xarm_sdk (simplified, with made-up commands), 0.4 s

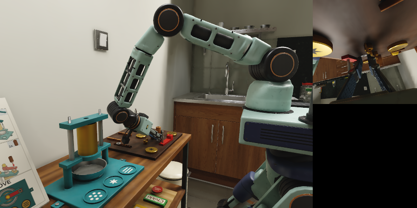R 459 -38 35, -18 -81 -56, 98 -21 0, 19. Base. Camera 78 727 339, 45 -88 -17, -89 -46 1
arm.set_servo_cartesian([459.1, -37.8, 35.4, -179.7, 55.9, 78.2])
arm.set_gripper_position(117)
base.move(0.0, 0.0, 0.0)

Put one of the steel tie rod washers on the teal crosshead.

arm.set_servo_cartesian([454.8, -58.9, 66.7, -179.6, 55.8, 78.2])
arm.set_gripper_position(2)
base.move(0.0, 0.2, 0.0)
